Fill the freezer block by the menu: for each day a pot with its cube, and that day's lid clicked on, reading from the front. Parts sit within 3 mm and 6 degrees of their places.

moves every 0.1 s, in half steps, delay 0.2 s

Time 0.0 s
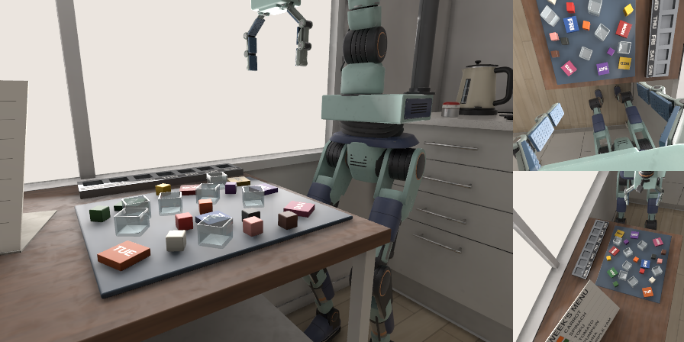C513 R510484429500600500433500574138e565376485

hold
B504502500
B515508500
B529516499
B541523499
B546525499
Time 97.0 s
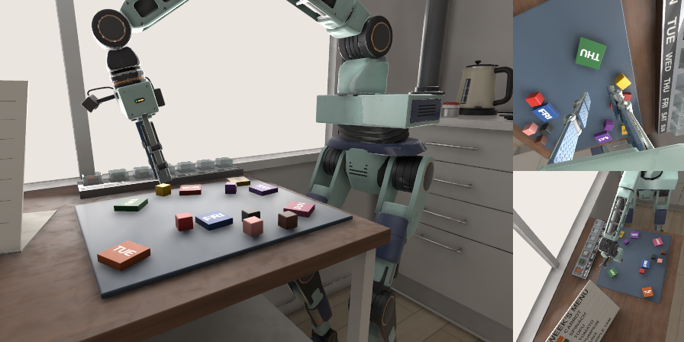C513 R450537406521597512452499588038e504427432

R559506397
R552510409500502500500
R539510434500502500500
R524508458
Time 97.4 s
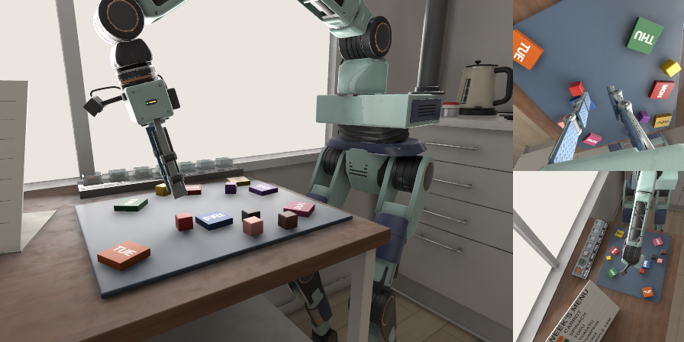C513 R463538384521597512454499589038e510429422

R514504478498502499500
R506504492
R501502498
hold
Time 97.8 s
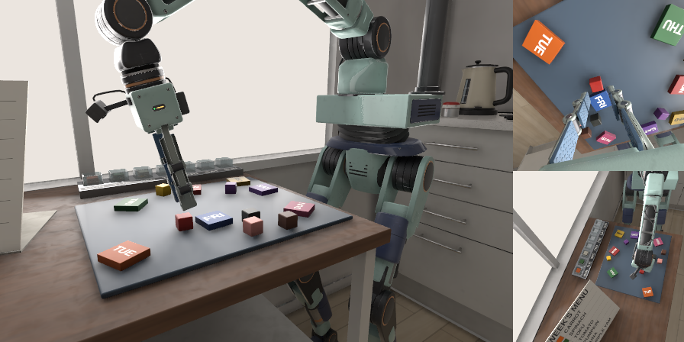C513 R467539378521597511455500589038e512431419

hold
R502506501
R502514501
R502518501
R500520500
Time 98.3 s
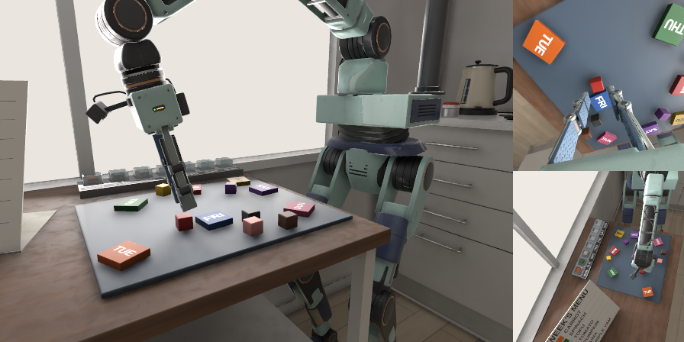C513 R467540378522597511455500589038e511432419

R500518500
R500514500
R500508500
hold
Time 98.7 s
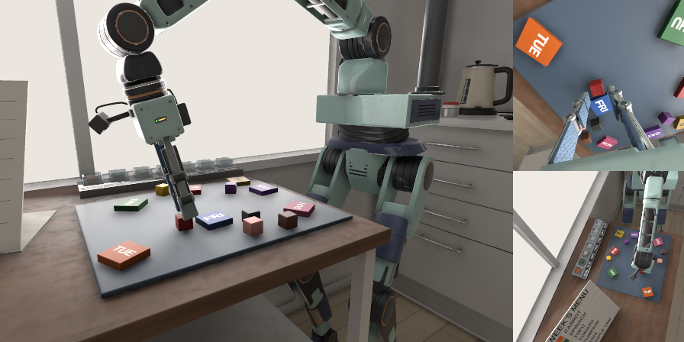C513 R467544378522597511455500589038e511434418

hold
hold
R500498500500500500462
hold
R500500500
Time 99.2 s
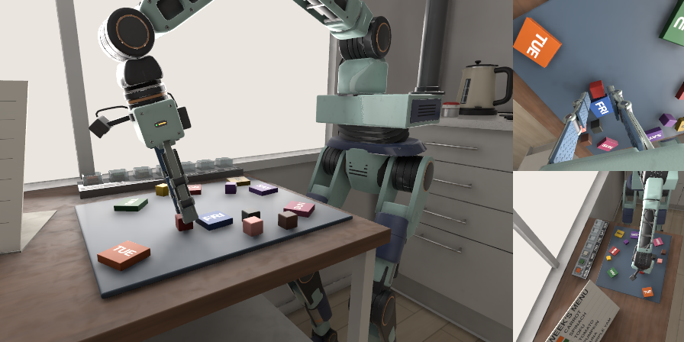C513 R467545378522597511455500589038e511434418

hold
hold
hold
hold
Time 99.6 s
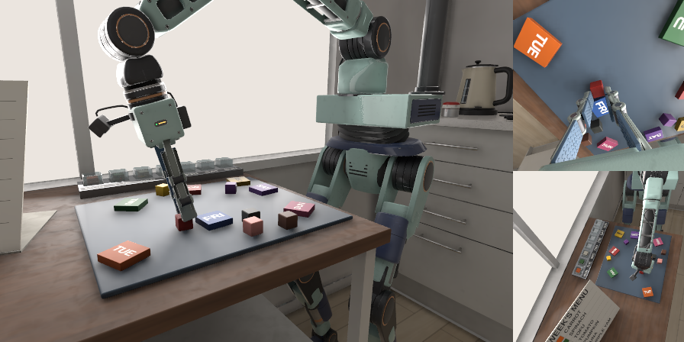C513 R467545378522597511455500589024e511434418

hold
R500488500
R499474502
R495458511
R489450526
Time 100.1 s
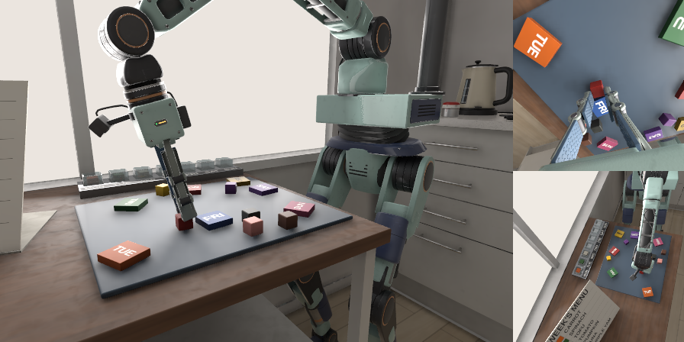C513 R467543378522597511455500589023e511432419

R477450553500498500500
R471460579
R462476599501498498500
R457490612501496498500
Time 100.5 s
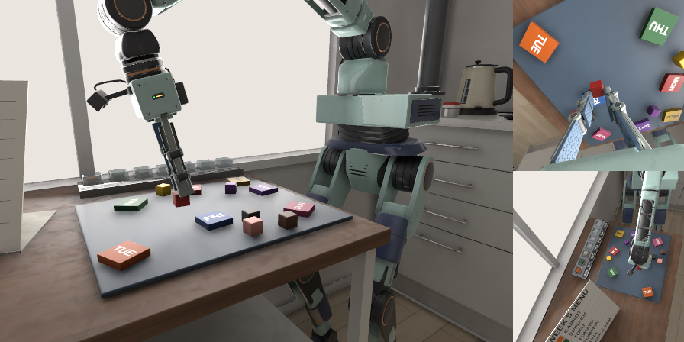C513 R464533386521597511454500589023e511423425

R457498617
R458500615502496501500
R456500614502496501500
R458500615500496500500
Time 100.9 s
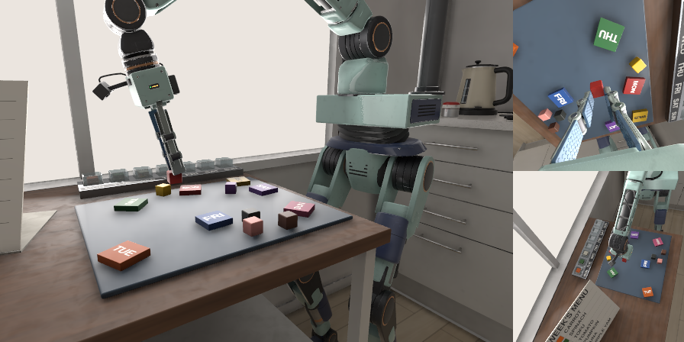C513 R454531411521597511453501588023e506417437

R458500615
R456500614500498500500
R455500616502496501500
R458500610502496501500
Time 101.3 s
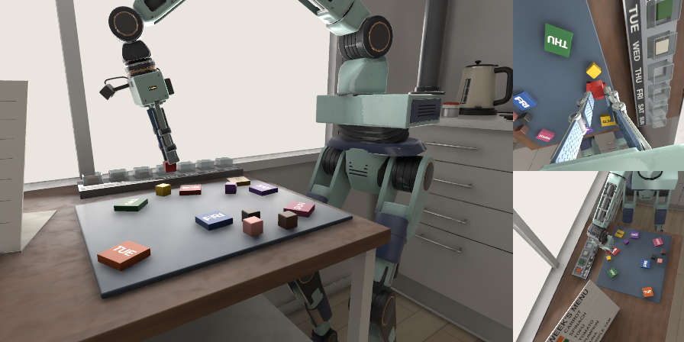C513 R445531436521597511450501587023e501417449

R463502602
R469506583500498500500
R478510556
R489510530
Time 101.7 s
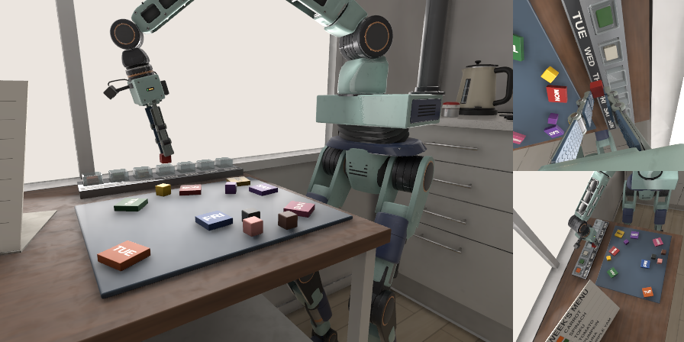C513 R437531460521597512448501586023e496420460

R495508513502498501500
R498504504
R500502500
hold
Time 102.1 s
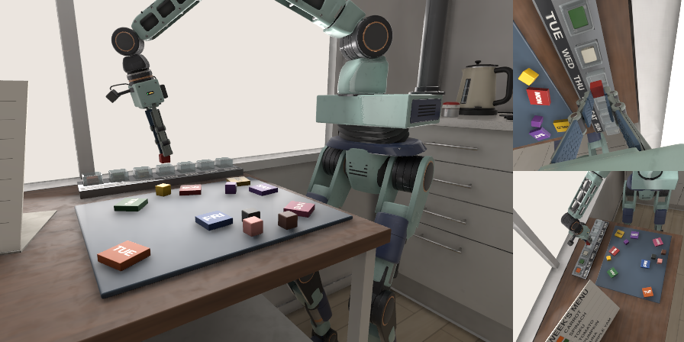C513 R434533466521597513447500585023e495422461

hold
R500508500
R500516500
R500522500
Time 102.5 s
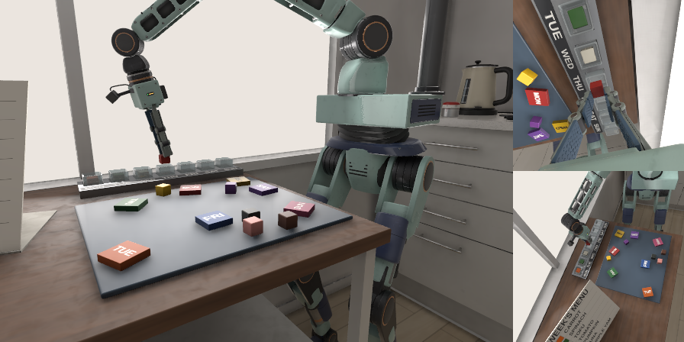C513 R434534466521597513447500585023e495422461

R500524500
R500520500
R500514500
hold
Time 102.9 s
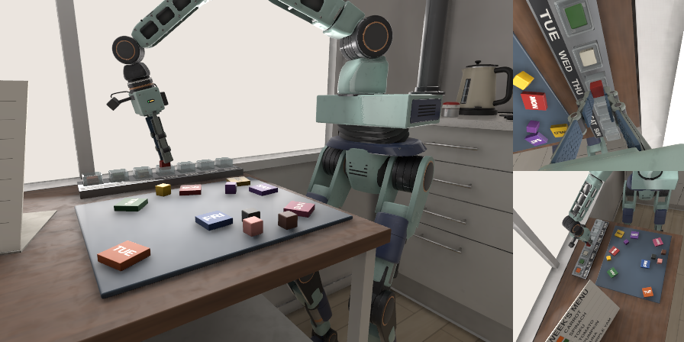C513 R434539466521597513447500585023e493425461

hold
R500500500
hold
R500502500500500500510
R500500500500500500508
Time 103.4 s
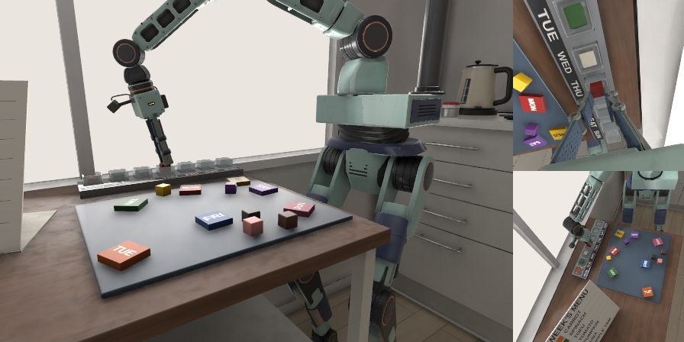C513 R434540466521597513447500585023e493425461

hold
R500500500
hold
hold
hold
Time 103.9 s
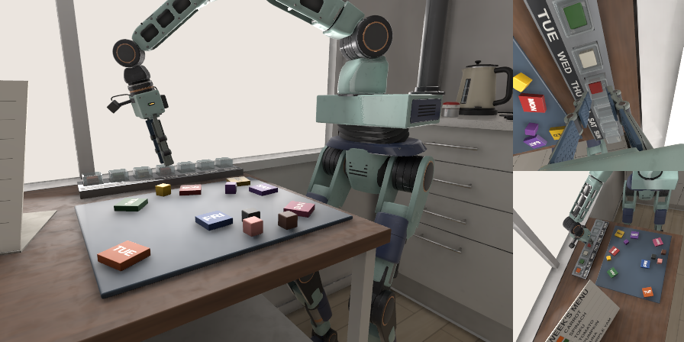C513 R434540466521597513447500585034e493425461

hold
hold
R500496500
R500492500499500502468
R501492498498500504500
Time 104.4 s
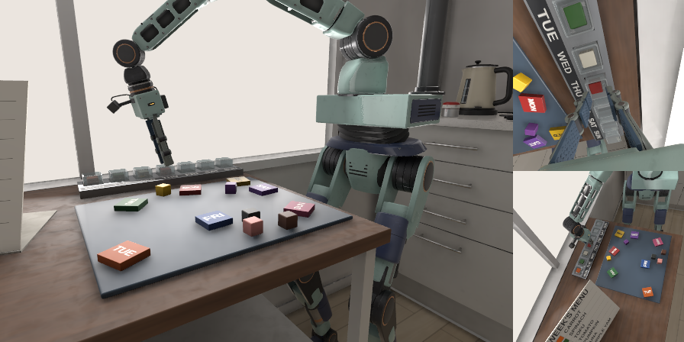C513 R434540466521597513447500585032e493425461

R501494498495500507500
R501496498493502512500
R500498500490502519500
R499498497487500521500
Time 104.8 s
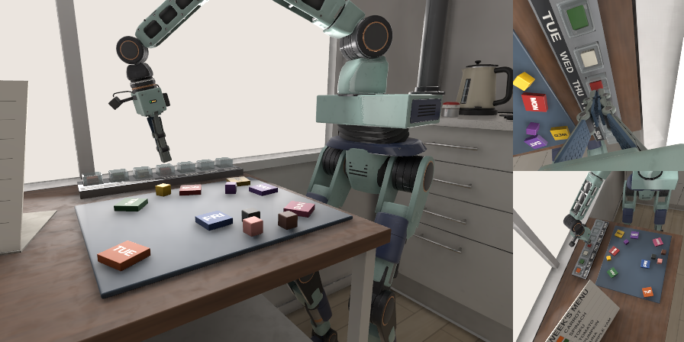C513 R434538466515598509448500585000e496420462

R499498497488500519500
R498500499492500514500
R501500498494500508500
hold
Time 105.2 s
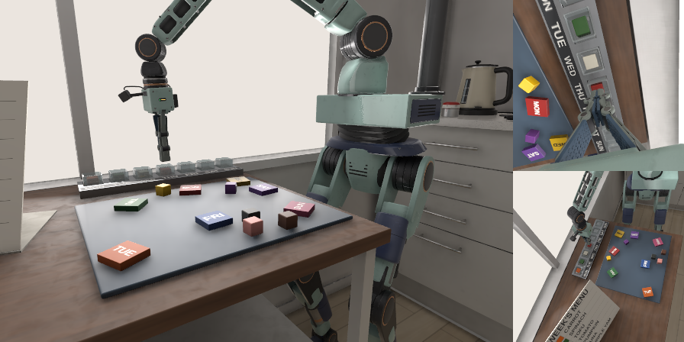C513 R434538466502600501448500585000e500412467

hold
hold
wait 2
R499510502
R499518502
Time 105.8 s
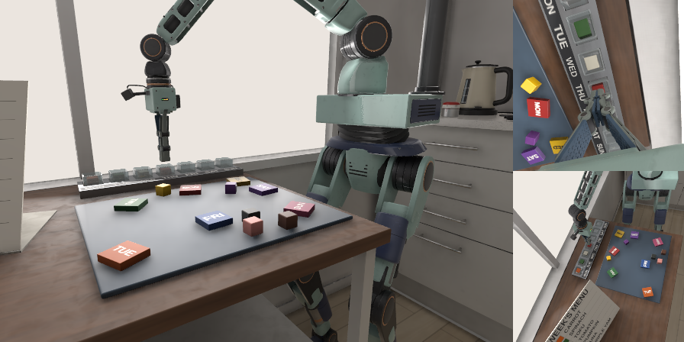C513 R434538465500600500448500585000e500411467

R500522500
R500520500
R500516500
R500512500
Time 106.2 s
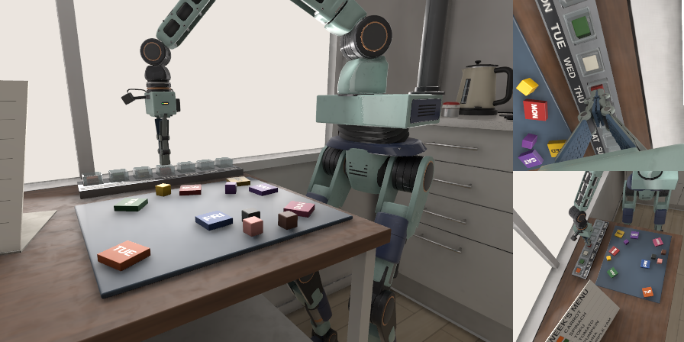C513 R434542466500600500448500585000e498414467

R500506500
R499504502
R496504505500498500500
R495504507
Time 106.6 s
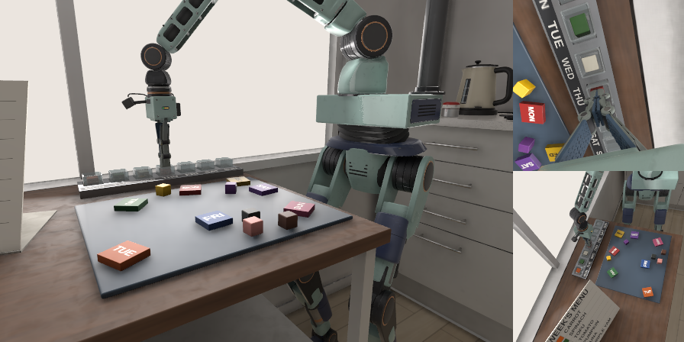C513 R434544466500600500448500585000e498415467

R498504506500498500500
R499502502
R499494502
R499484502500500500532
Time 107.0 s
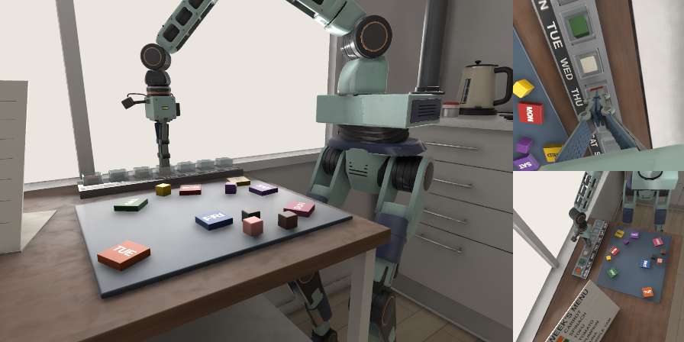C513 R433544466500600500447500585000e498415468

R500478500
R501480498
R501488498
R500494500
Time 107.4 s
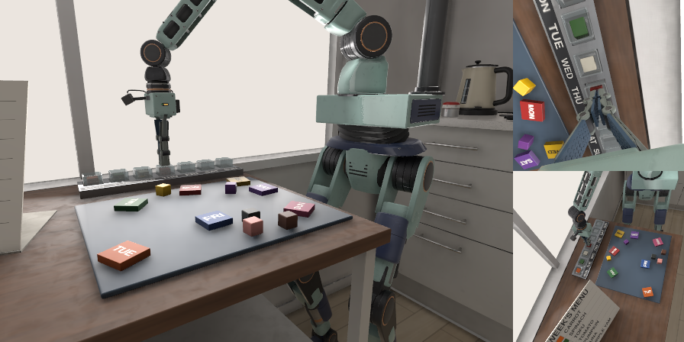C513 R433540467500600500447500585011e499412468

R500496500
hold
hold
hold
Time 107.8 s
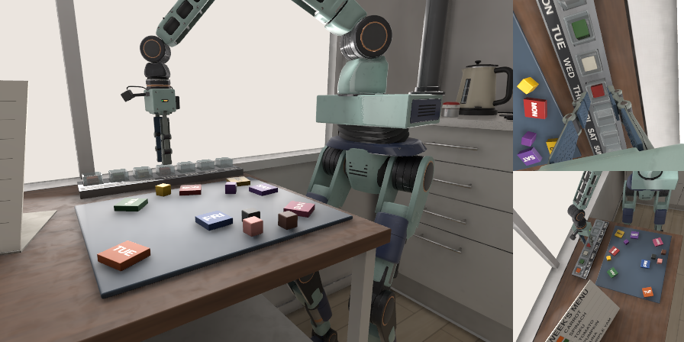C513 R433539466500600500447500585038e500412468

R500496500
R501492498
R504492486501496498500
R506494470504488495500
R514496441508478492500
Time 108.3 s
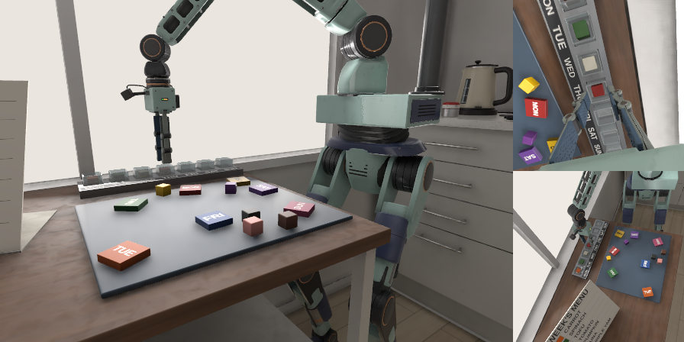C513 R434538466500600500446500584038e500411468

R522500412510468487500
R527504390513462484500
R528508382515458485500
R527508394515462489500
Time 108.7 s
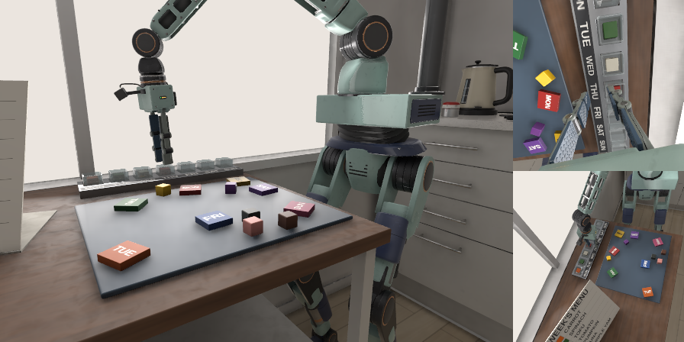C513 R437537451507600507431500572038e500415455

R523508414512468492500
R516508446509480495500
R507506473503490497500
R502502490
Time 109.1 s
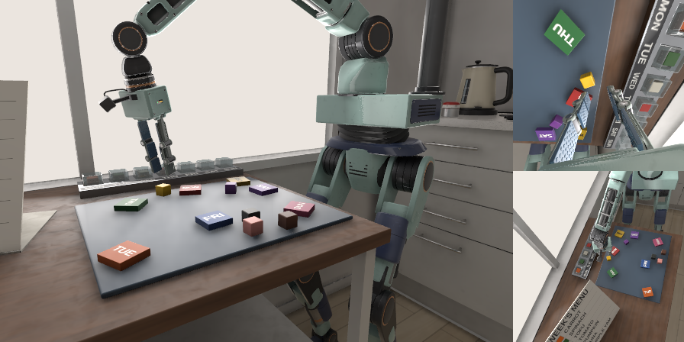C513 R443539429512597520414500552038e501422442

hold
R500502500
hold
hold
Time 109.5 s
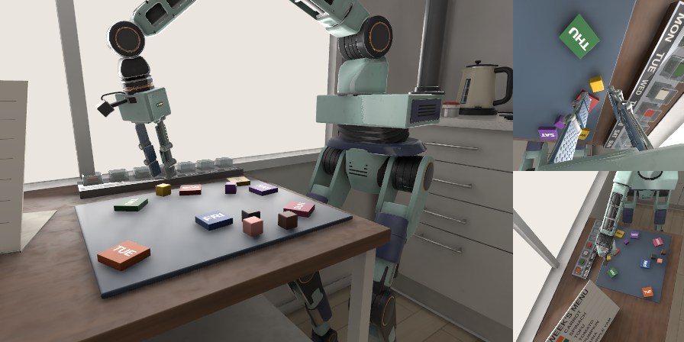C513 R443539427512597521413500550038e501422441

hold
R502506501
R502514501
R502520501
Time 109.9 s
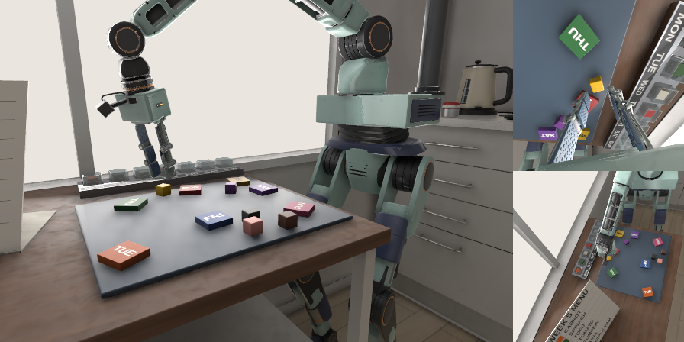C513 R443540427512597521413500550038e501422441

R500522500
R500518500
R500512500
R500506500
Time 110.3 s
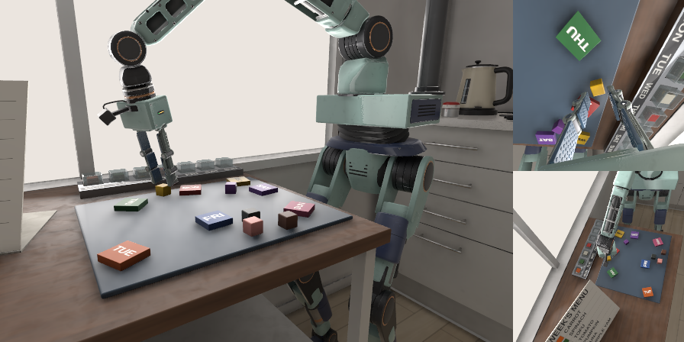C513 R443544427512597521413500550038e500425441

hold
hold
hold
R500500500500498500462
hold
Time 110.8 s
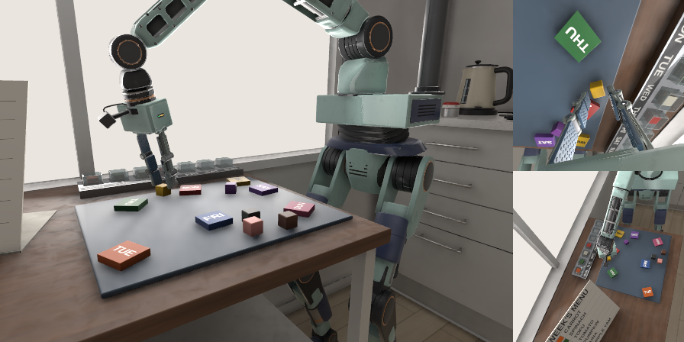C513 R443545427512597521413500550038e500425440

hold
hold
hold
hold
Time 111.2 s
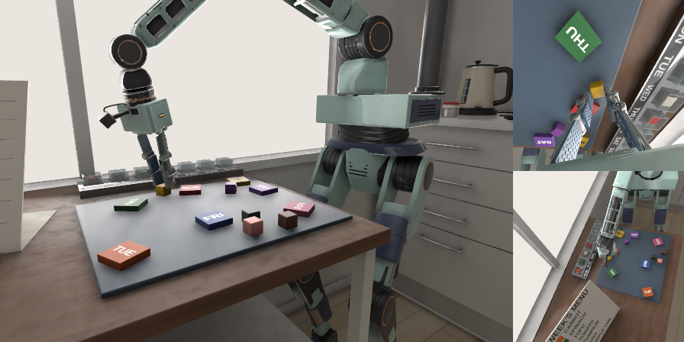C513 R443545427512597521413500549024e500425440

hold
hold
R500488500
R499474502500502500500
R502458512500504500500
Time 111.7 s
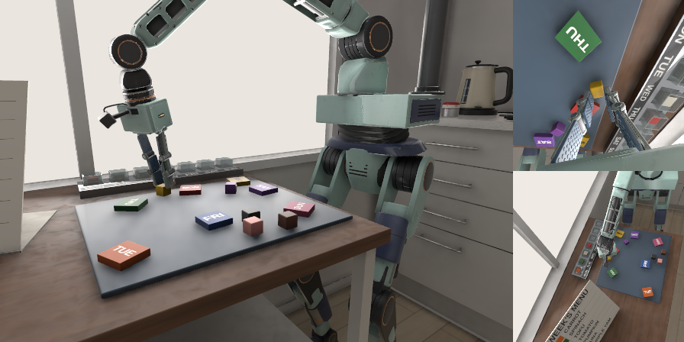C513 R443544427512597521413500549023e500425441

R502448527500508500500
R502448551500516500500
R506458574501524498500
R507478592501528498500
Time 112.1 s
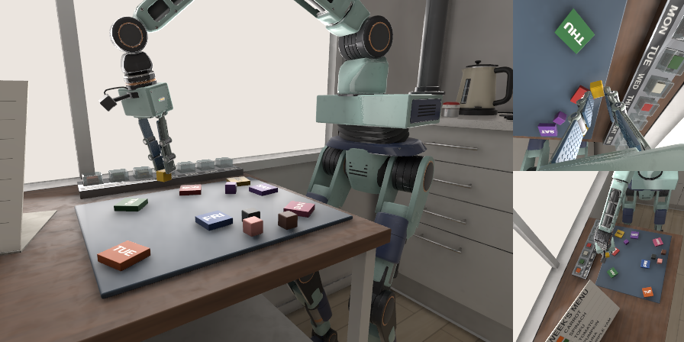C513 R444534433512597520416499555023e503417445

R508490605501532498500
R509498608500534500500
R509500606500534500500
R508502595501528498500
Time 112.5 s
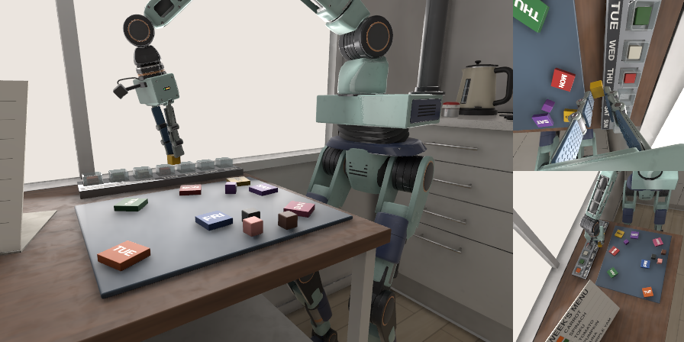C513 R446531455517597516432500573023e503411456

R505506580501524498500
R504508552502516501500
R502508531502510501500
R501506513
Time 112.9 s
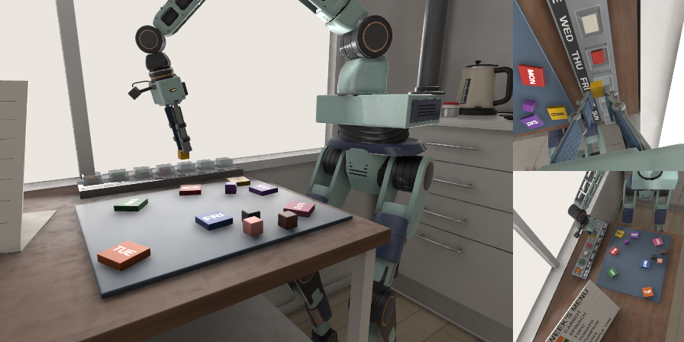C513 R447532472520597512446500584023e502410464

R501506503
hold
hold
hold
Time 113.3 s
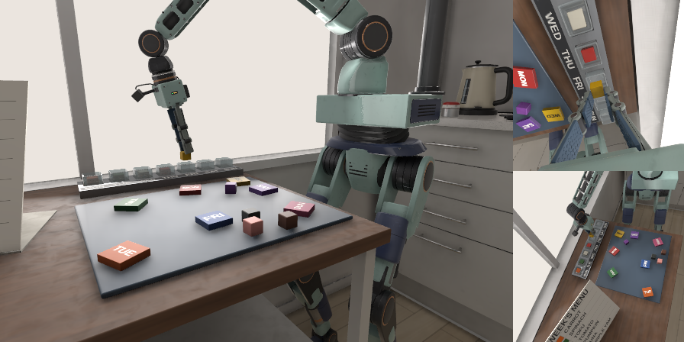C513 R447533474520597513448500585023e501411464

R500508500
R500516500
R500524500
R500526500
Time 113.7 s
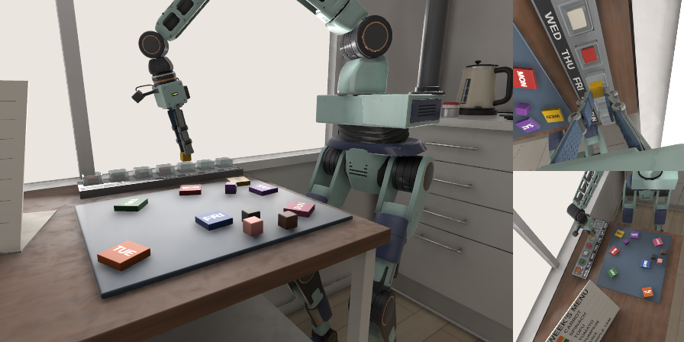C513 R447535474521597513448500585023e500412464

R500522500
R500516500
hold
hold
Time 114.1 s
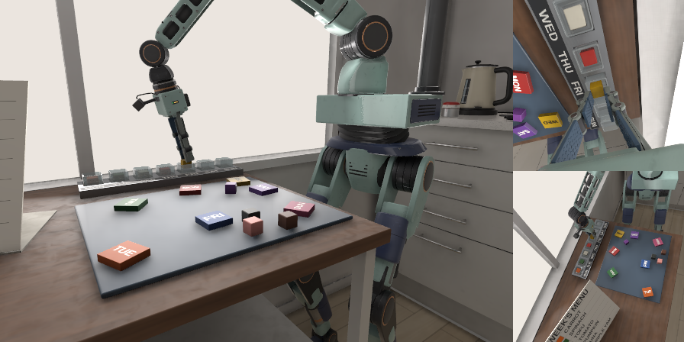C513 R448540474521597513448500585023e499414464

hold
hold
R500500500500500500510
R500500500500500500508
hold
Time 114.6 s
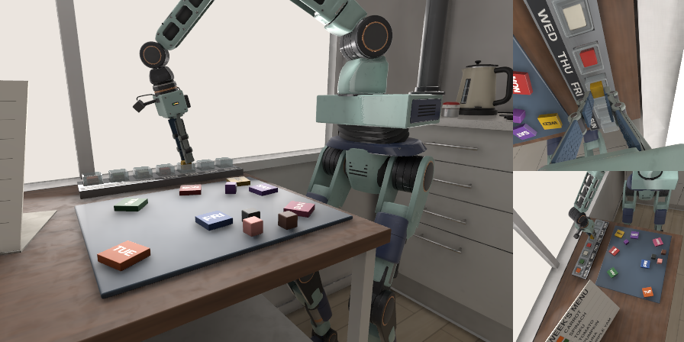C513 R447540474520597513448500585024e499414464

hold
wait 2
R500494500500500500506
R501488498
R505484487500504500500
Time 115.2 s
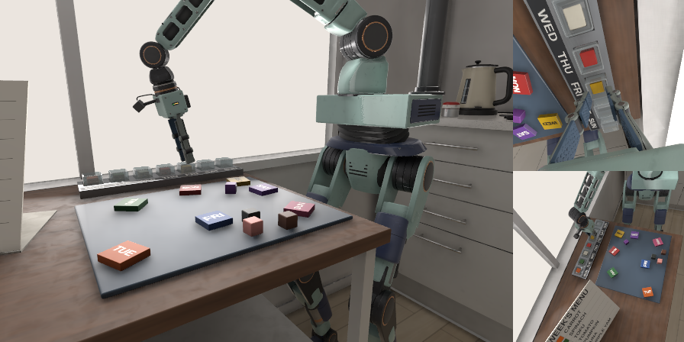C513 R447540474520597513448500585032e499414464

R514488471500512500500
R528494444500524500500
R539498419500534500500
R548498397500542500500
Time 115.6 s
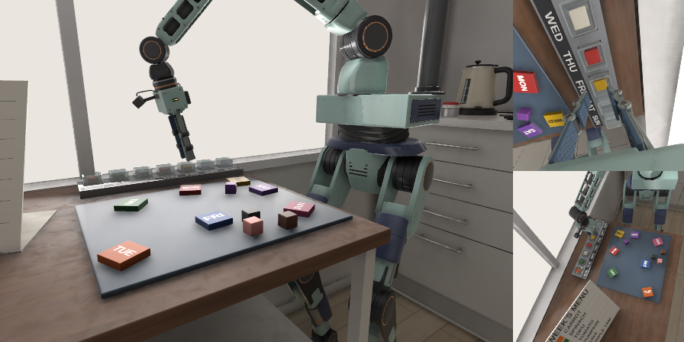C513 R450537470521597511453500589038e501411461

R555500386501548498500
R559500382501550498500
R560500380500550500500
R557500385500548500500
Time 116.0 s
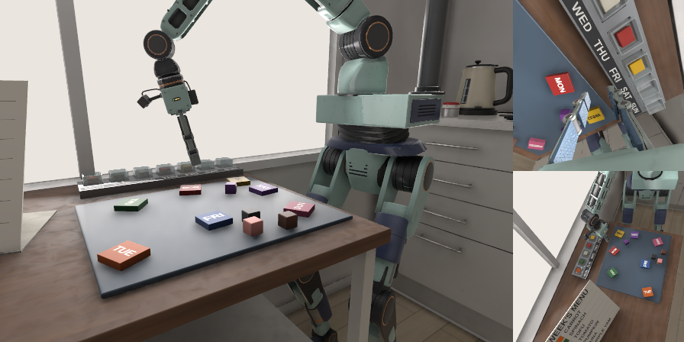C513 R460537446524597504485499599038e507408450

R559498382498550499500
R559500382498550499500
R558500383500550500500
R558500383500550500500
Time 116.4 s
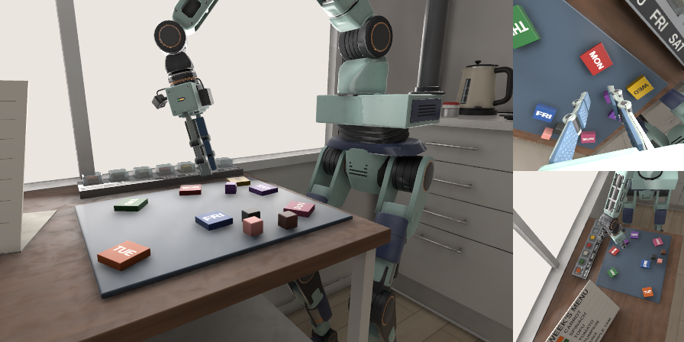C513 R473537420523597495523500597038e515405439

R560500380498550499500
R558502383498548499500
R556506387500548500500
R549510404500540500500
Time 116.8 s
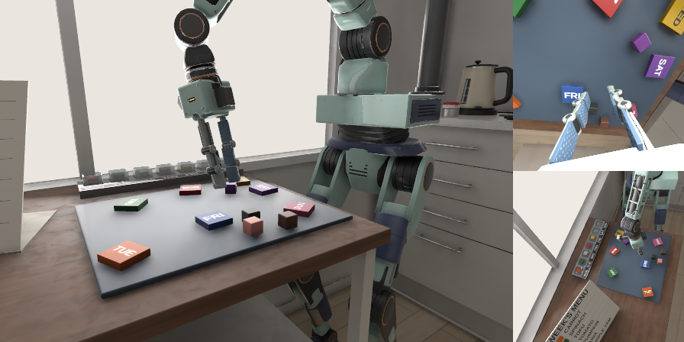C513 R486537394520597487558500582038e525404428

R540510421497534501500
R523508451497522501500
R513504475500510500500
R503502488500504500500
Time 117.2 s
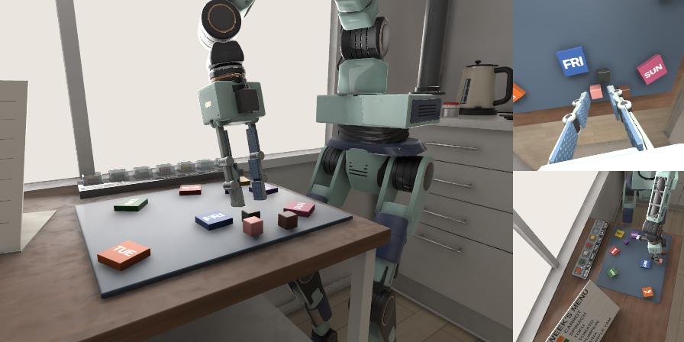C513 R496539374515597482578500562038e532405420

hold
R499500502
hold
hold
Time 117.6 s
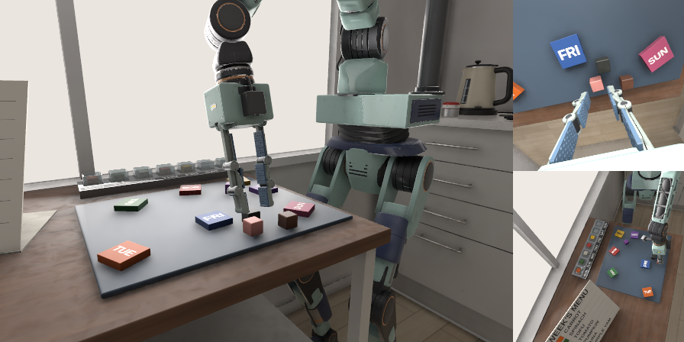C513 R497539372514597481580500560038e533406419

R500506500
R499514497
R499520497
R500520500
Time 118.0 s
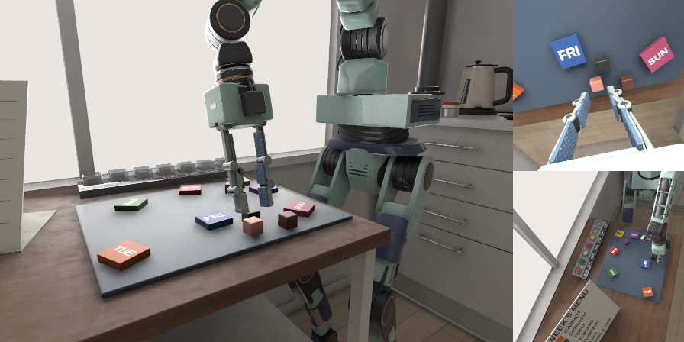C513 R497540372514597481580500560038e532406419

R500516500
R500514500
hold
hold
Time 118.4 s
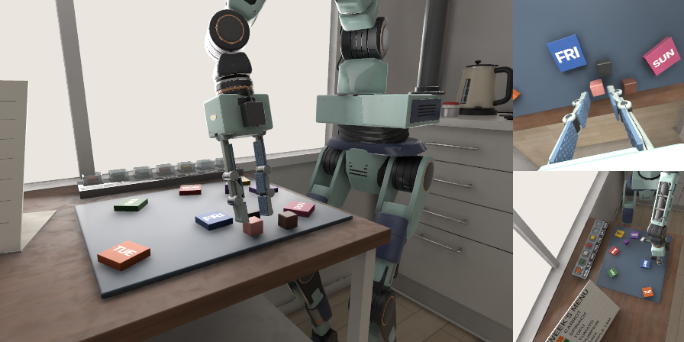C513 R497544371514597481580500560038e530409418

hold
hold
R500500500498500499462
hold
R500500500500500500500
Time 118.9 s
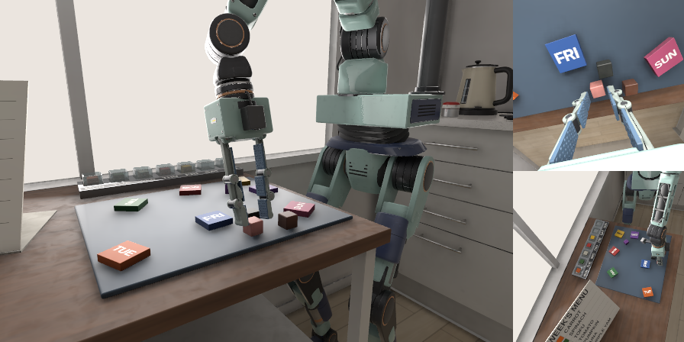C513 R497545371514597481580500560038e530409418

hold
hold
hold
hold
